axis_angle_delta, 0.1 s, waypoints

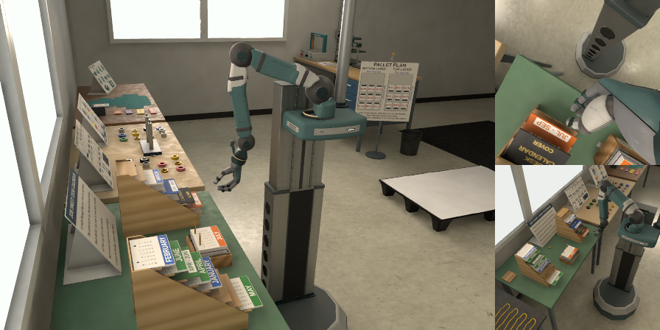R -78 -385 970, -18 -83 -53, 6 53 -85, 14, tips 15 32 124, 21 62 125, 5 62 125. Base. Camera 1513 -825 1750, -87 31 -38, 33 94 2

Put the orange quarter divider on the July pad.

position: 0.1 -0.1 0.0; rotation: 0.41 -0.46 0.79 0.5; gripper: 1.5; thumb: 0.0 0.0 0.0; index: 0.0 0.0 0.0; middle: 0.0 0.0 0.0
base: -3.2 0.0 0.0
